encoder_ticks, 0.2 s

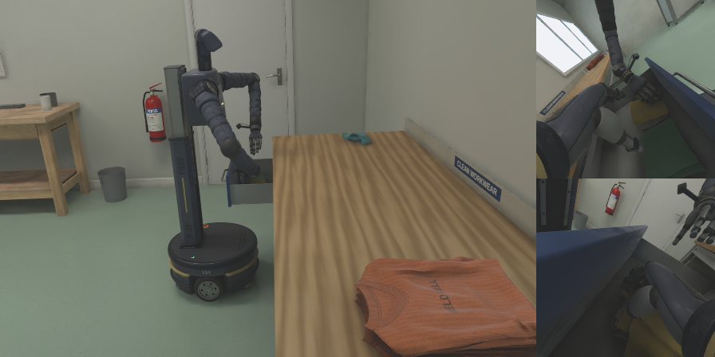R joints 36 44 -99 98 118 -32 -90, 202 -60 627, -27 27 -92, -19 93 32, 14, tips 16 37 121, 21 65 124, 4 68 124, -12 67 121, -27 69 109. L joints 85 58 -145 125 42 11 1, 263 112 769, 1 -37 -93, -3 93 -37, 96, tips 15 12 123, 21 -101 126, 4 -106 125, -13 -107 122, -27 -102 103. Torso joints 665. Base. Camera 479 -2319 1490, -5 94 -34, 100 4 -4
2453,2549,920,3159,3393,1689,1026,14,16,37,121,21,65,124,4,68,124,-12,67,121,-27,69,109,3013,2708,394,3475,2524,2175,2064,96,15,12,123,21,-101,126,4,-106,125,-13,-107,122,-27,-102,103,665,0,0,2048

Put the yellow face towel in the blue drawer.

2456,2552,920,3163,3392,1688,1029,10,16,40,121,21,62,124,4,65,124,-12,64,121,-27,66,109,3014,2708,394,3475,2524,2175,2064,96,15,12,123,22,-106,124,4,-106,125,-13,-107,122,-28,-105,102,665,0,0,2048
